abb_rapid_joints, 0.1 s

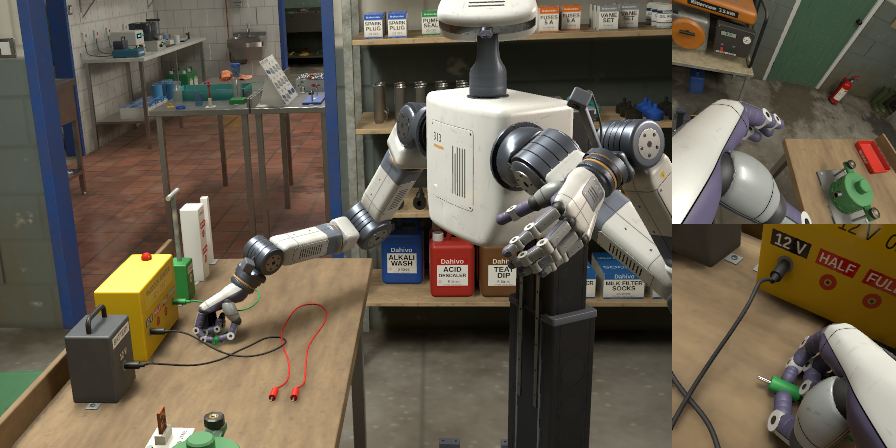R joints 8 37 -20 100 21 -55 60, 558 -283 -2, 16 34 -93, 90 -43 0, 0, tips 18 36 105, 19 58 107, 7 43 67, -9 40 59, -21 40 54. L joints -33 48 90 136 79 -87 85, 326 492 426, 73 -44 -52, -46 -88 11, 96, tips 15 12 123, 21 -106 124, 4 -106 125, -13 -107 122, -28 -104 102. Torso joints 788. Base. Camera 949 1422 782, -36 -89 -29, -92 38 -4
T_ROB_R: MoveAbsJ [7.5,37.3,-19.7,100.2,20.8,-54.5,59.7], vmax, fine, tool0;
T_ROB_R: g_MoveTo 0.0;
T_ROB_R: Set_thumb [17.8,36.3,105.4];
T_ROB_R: Set_index [18.7,57.7,107.4];
T_ROB_R: Set_middle [6.8,43.4,66.8];
T_ROB_R: Set_ring [-9.4,39.9,59.3];
T_ROB_R: Set_little [-21.3,40.5,53.7];
T_ROB_L: MoveAbsJ [-32.7,47.6,89.6,136.2,79.3,-87.2,85.0], vmax, fine, tool0;
T_ROB_L: g_MoveTo 96.0;
T_ROB_L: Set_thumb [15.0,12.0,123.1];
T_ROB_L: Set_index [21.1,-105.6,124.2];
T_ROB_L: Set_middle [4.0,-106.2,125.3];
T_ROB_L: Set_ring [-12.6,-106.9,121.5];
T_ROB_L: Set_little [-28.2,-104.4,102.2];
Set_torso [788.1];
Set_base [0.0,0.0,0.0];

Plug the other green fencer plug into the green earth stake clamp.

T_ROB_R: MoveAbsJ [7.6,37.2,-19.8,100.2,20.8,-54.5,59.7], vmax, fine, tool0;
T_ROB_R: Set_thumb [21.7,62.9,85.1];
T_ROB_R: Set_index [25.7,29.7,84.4];
T_ROB_R: Set_middle [6.8,43.4,63.8];
T_ROB_R: Set_ring [-10.4,40.9,57.3];
T_ROB_R: Set_little [-21.2,40.9,52.4];
